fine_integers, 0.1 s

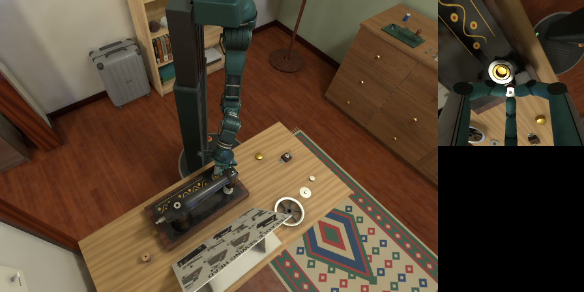R 82 -353 90, 4 -4 -100, 33 95 -3, 15, tips 0 -17 137, 13 8 136, -13 7 137. Base. Camera 126 -900 1113, -6 54 -84, 99 16 3
8219,-35319,8988,5115,30571,-507,1450,0,-1671,13669,1330,768,13629,-1263,729,13652,0,0,0

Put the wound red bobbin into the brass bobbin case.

7100,-37263,7340,5118,30567,-531,0,0,-981,13250,630,168,13030,-562,128,13055,-12,0,-3
